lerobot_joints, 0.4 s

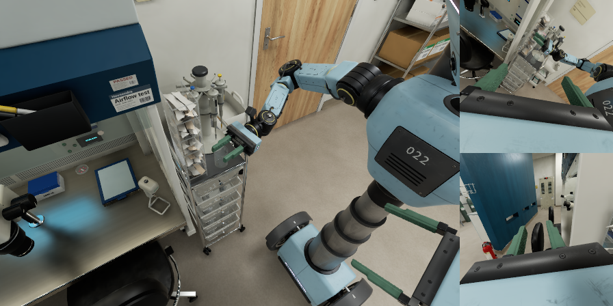R joints -29 66 6 133 -49 -22 -81, 435 -323 1170, 96 26 6, 25 -96 12, 40. L joints 35 32 -10 137 -89 78 15, 334 73 1279, 17 -92 -34, -88 -30 36, 110. Torso joints 416. Camera 633 66 1679, -33 -56 -76, -86 50 0
{"right_j1.pos": -29.3, "right_j2.pos": 65.8, "right_j3.pos": 5.9, "right_j4.pos": 133.4, "right_j5.pos": -48.8, "right_j6.pos": -22.5, "right_j7.pos": -80.8, "right_grip.pos": 36, "left_j1.pos": 34.7, "left_j2.pos": 31.6, "left_j3.pos": -10.3, "left_j4.pos": 137.3, "left_j5.pos": -88.9, "left_j6.pos": 78.2, "left_j7.pos": 14.8, "left_grip.pos": 100, "t1.pos": 416.1}

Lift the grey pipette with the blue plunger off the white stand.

{"right_j1.pos": -32.4, "right_j2.pos": 57.2, "right_j3.pos": 1.3, "right_j4.pos": 136.1, "right_j5.pos": -49.7, "right_j6.pos": -39.8, "right_j7.pos": -87.6, "right_grip.pos": 36, "left_j1.pos": 34.4, "left_j2.pos": 31.6, "left_j3.pos": -10.3, "left_j4.pos": 137.3, "left_j5.pos": -89.0, "left_j6.pos": 78.1, "left_j7.pos": 14.5, "left_grip.pos": 100, "t1.pos": 417.4}
